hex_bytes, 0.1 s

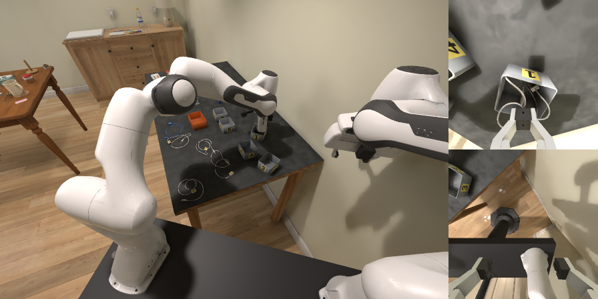R 409 455 395, 0 100 0, 97 0 -24, 80. L 191 635 770, 0 100 0, 13 0 99, 0. Camera 714, 0 73 68, 100 0 0

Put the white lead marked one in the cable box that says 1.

7FF802800800800801000801802835801803A82FFF
